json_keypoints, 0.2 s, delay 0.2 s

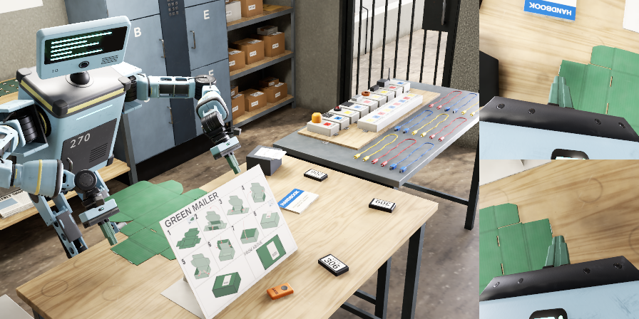R 549 -309 75, 53 -7 -85, -12 -99 1, 0. L 610 270 85, 54 -5 -84, -9 -100 0, 0. Base. Camera 1739 -1176 1021, -55 71 -44, 81 59 -5
{"right": {"points": [486.0, -300.6, 176.9, 550.2, -298.6, 75.1, 547.9, -318.5, 75.2]}, "left": {"points": [545.3, 276.1, 185.4, 609.5, 260.1, 84.8, 611.3, 280.0, 84.8]}, "base": [0.0, 0.0, 0.000]}

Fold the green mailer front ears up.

{"right": {"points": [490.0, -298.7, 118.9, 555.0, -297.3, 17.5, 552.7, -317.1, 17.7]}, "left": {"points": [549.8, 291.3, 118.0, 614.7, 274.6, 17.9, 616.5, 294.6, 17.8]}}
